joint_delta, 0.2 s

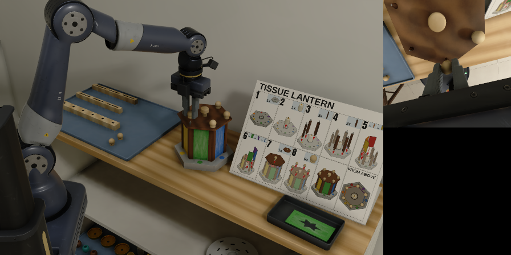R joints 64 29 76 0 75 -27, 267 -421 193, 0 0 -100, -60 -80 0, 19. Torso joints 422. Base. Camera -862 -384 842, 85 -3 -53, -3 -100 1

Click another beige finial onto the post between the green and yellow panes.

R500500502500498500481
